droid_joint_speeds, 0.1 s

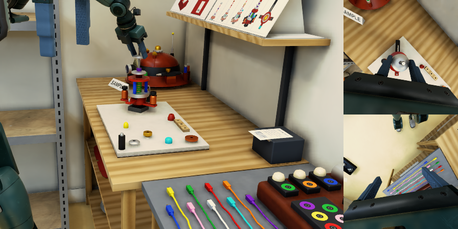R joints 116 46 -93 114 -67 97 -111, 381 -169 1176, 0 0 -100, 0 100 0, 110. L joints 47 117 -79 100 74 -42 -115, 248 713 1002, 21 45 -87, 90 -44 0, 45. Torso joints 468. Base. Camera 659 -739 1273, -18 93 -32, 98 20 4

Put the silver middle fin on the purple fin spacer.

[0.00, 0.00, 0.00, 0.00, 0.00, 0.00, 0.00, 0.00, -0.06, -0.17, -0.19, -0.09, -0.23, 0.20, 0.25, 0.67, 0.001, 0.000, 0.000, 0.00]
